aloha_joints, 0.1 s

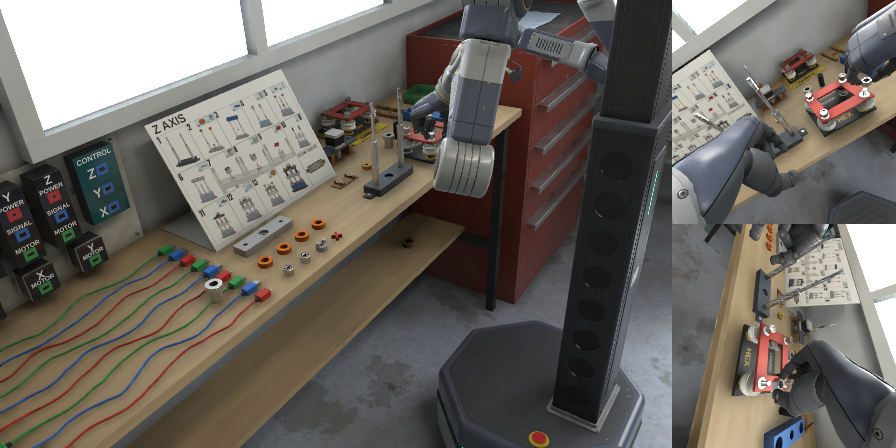R joints -12 -22 13 122 26 -63 -68, 363 -170 109, 35 -22 -91, 54 84 0, 5, tips 15 32 124, 16 61 125, 7 44 66, -10 41 59, -21 41 53. L joints -85 -27 27 129 -16 -78 64, 292 45 131, -1 -18 -98, -100 4 0, 18, tips 15 -24 124, 15 -70 126, 6 -44 74, -10 -40 66, -21 -39 59. Torso joints 669. Base. Camera -366 1196 698, 56 -65 -51, -79 -61 -8
[-1.484, -0.466, 0.470, 2.250, -0.276, -1.365, 1.116, 0.19, 0.015, -0.024, 0.124, 0.015, -0.070, 0.126, 0.006, -0.044, 0.074, -0.010, -0.040, 0.066, -0.021, -0.039, 0.059, -0.202, -0.389, 0.225, 2.137, 0.462, -1.094, -1.194, 0.05, 0.015, 0.032, 0.124, 0.016, 0.061, 0.125, 0.007, 0.044, 0.066, -0.010, 0.041, 0.059, -0.021, 0.041, 0.053, 0.669, 0.000, 0.000, 0.000]

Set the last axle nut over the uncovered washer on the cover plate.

[-1.484, -0.466, 0.470, 2.250, -0.276, -1.366, 1.116, 0.18, 0.015, -0.024, 0.124, 0.015, -0.069, 0.126, 0.006, -0.044, 0.075, -0.010, -0.040, 0.066, -0.021, -0.039, 0.059, -0.203, -0.390, 0.222, 2.132, 0.460, -1.087, -1.194, 0.00, 0.015, 0.037, 0.123, 0.017, 0.056, 0.124, 0.007, 0.044, 0.066, -0.010, 0.041, 0.059, -0.021, 0.041, 0.053, 0.669, 0.000, 0.000, 0.000]
